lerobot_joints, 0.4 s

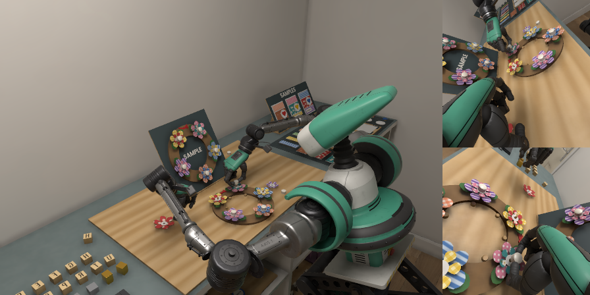R joints 120 33 -96 100 106 -52 -10, 523 42 44, 0 0 -100, 26 97 0, 6, tips 18 31 106, 18 61 108, 7 44 69, -10 41 61, -21 40 56. L joints 107 84 -72 99 125 -86 -57, 483 346 95, 0 -2 -100, -26 97 -2, 29, tips 16 -17 107, 16 -76 107, 7 -44 74, -9 -40 66, -21 -39 59. Torso joints 112. Base. Camera -261 983 829, 60 -66 -45, -75 -67 -2
{"right_j1.pos": 120.3, "right_j2.pos": 32.6, "right_j3.pos": -95.9, "right_j4.pos": 100.2, "right_j5.pos": 106.1, "right_j6.pos": -52.2, "right_j7.pos": -10.2, "right_grip.pos": 7, "right_thumb_x.pos": 17.7, "right_thumb_y.pos": 31.0, "right_thumb_z.pos": 106.1, "right_index_x.pos": 18.0, "right_index_y.pos": 61.0, "right_index_z.pos": 107.6, "right_middle_x.pos": 6.6, "right_middle_y.pos": 43.6, "right_middle_z.pos": 68.6, "right_ring_x.pos": -10.2, "right_ring_y.pos": 40.7, "right_ring_z.pos": 61.4, "right_little_x.pos": -21.4, "right_little_y.pos": 40.0, "right_little_z.pos": 55.5, "left_j1.pos": 106.7, "left_j2.pos": 83.9, "left_j3.pos": -72.3, "left_j4.pos": 98.7, "left_j5.pos": 124.8, "left_j6.pos": -85.5, "left_j7.pos": -56.7, "left_grip.pos": 30, "left_thumb_x.pos": 15.8, "left_thumb_y.pos": -16.6, "left_thumb_z.pos": 106.7, "left_index_x.pos": 16.5, "left_index_y.pos": -76.5, "left_index_z.pos": 107.4, "left_middle_x.pos": 6.5, "left_middle_y.pos": -43.9, "left_middle_z.pos": 73.8, "left_ring_x.pos": -9.5, "left_ring_y.pos": -40.1, "left_ring_z.pos": 65.8, "left_little_x.pos": -21.3, "left_little_y.pos": -39.5, "left_little_z.pos": 59.4, "t1.pos": 111.5, "forward.pos": 0.0, "left.pos": 0.0, "turn_left.pos": 0.0}

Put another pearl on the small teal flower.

{"right_j1.pos": 119.5, "right_j2.pos": 32.6, "right_j3.pos": -96.4, "right_j4.pos": 100.5, "right_j5.pos": 105.2, "right_j6.pos": -51.4, "right_j7.pos": -10.1, "right_grip.pos": 4, "right_thumb_x.pos": 17.5, "right_thumb_y.pos": 31.5, "right_thumb_z.pos": 106.2, "right_index_x.pos": 17.9, "right_index_y.pos": 58.7, "right_index_z.pos": 106.6, "right_middle_x.pos": 6.5, "right_middle_y.pos": 43.6, "right_middle_z.pos": 68.5, "right_ring_x.pos": -10.5, "right_ring_y.pos": 40.9, "right_ring_z.pos": 61.5, "right_little_x.pos": -20.7, "right_little_y.pos": 39.9, "right_little_z.pos": 55.7, "left_j1.pos": 106.7, "left_j2.pos": 83.9, "left_j3.pos": -72.4, "left_j4.pos": 98.7, "left_j5.pos": 124.8, "left_j6.pos": -85.5, "left_j7.pos": -56.7, "left_grip.pos": 29, "left_thumb_x.pos": 15.3, "left_thumb_y.pos": -16.2, "left_thumb_z.pos": 106.5, "left_index_x.pos": 16.5, "left_index_y.pos": -76.6, "left_index_z.pos": 107.4, "left_middle_x.pos": 6.6, "left_middle_y.pos": -43.9, "left_middle_z.pos": 73.0, "left_ring_x.pos": -9.5, "left_ring_y.pos": -40.0, "left_ring_z.pos": 65.8, "left_little_x.pos": -21.1, "left_little_y.pos": -39.5, "left_little_z.pos": 59.5, "t1.pos": 111.5, "forward.pos": -0.2, "left.pos": 0.0, "turn_left.pos": 0.0}
